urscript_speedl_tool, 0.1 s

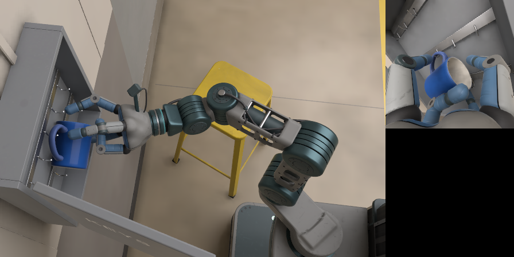R -250 875 332, -96 -13 -26, -19 95 24, 109, tips 0 -64 157, 62 0 157, 0 64 157, 24 0 98. Camera 2205, 0 93 37, 100 0 0

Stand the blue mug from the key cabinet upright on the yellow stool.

speedl(in_tool([0.000, 0.000, 0.000, 0.00, 0.00, 0.00]), a=5)
rq_move(81)
set_thumb([0.000, 0.000, 0.000])
set_index([0.000, 0.000, 0.000])
set_middle([0.000, 0.000, 0.000])
set_ring([0.000, 0.000, 0.000])
